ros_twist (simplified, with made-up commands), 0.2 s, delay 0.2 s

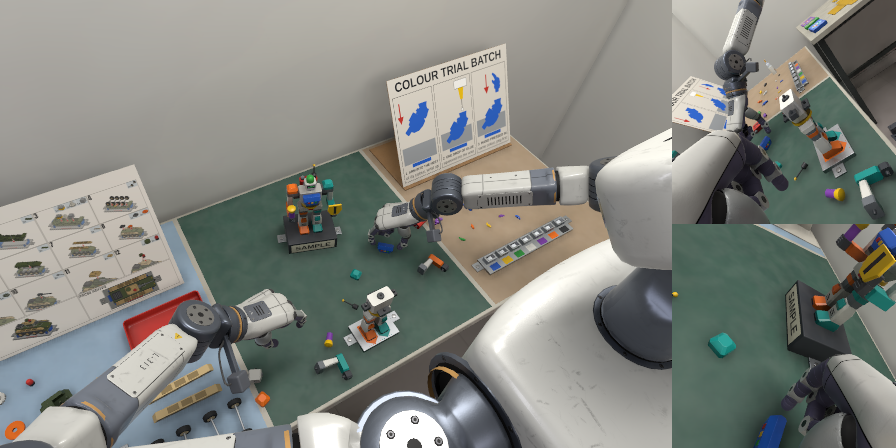R 531 -144 33, 0 0 -100, 64 77 0, 34, tips 15 13 124, 15 81 125, 6 44 74, -10 40 66, -21 39 60. L 383 203 153, 2 -26 -97, -9 96 -26, 27, tips 15 -18 124, 15 -76 125, 7 -44 74, -10 -40 66, -21 -39 59. Base. Camera 40 340 960, 51 -34 -79, -50 -87 5

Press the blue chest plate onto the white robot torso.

right_twist: {linear: {x: -0.001, y: 0.001, z: -0.004}, angular: {x: 0.00, y: 0.00, z: 0.00}}
right_gripper: {position: 0.025}
right_thumb: {thumb_x: -0.001, thumb_y: 0.017, thumb_z: 0.000}
right_index: {index_x: 0.000, index_y: -0.019, index_z: 0.000}
right_middle: {middle_x: 0.000, middle_y: 0.000, middle_z: 0.000}
right_ring: {ring_x: 0.000, ring_y: 0.000, ring_z: 0.000}
right_little: {little_x: 0.000, little_y: 0.000, little_z: 0.000}
left_twist: {linear: {x: 0.000, y: 0.000, z: 0.000}, angular: {x: 0.00, y: 0.00, z: 0.00}}
left_gripper: {position: 0.027}
left_thumb: {thumb_x: 0.000, thumb_y: 0.000, thumb_z: 0.000}
left_index: {index_x: 0.000, index_y: 0.000, index_z: 0.000}
left_middle: {middle_x: 0.000, middle_y: 0.000, middle_z: 0.000}
left_ring: {ring_x: 0.000, ring_y: 0.000, ring_z: 0.000}
left_little: {little_x: 0.000, little_y: 0.000, little_z: 0.000}
cmd_vel: {linear: {x: 0.000, y: 0.000}, angular: {z: 0.00}}
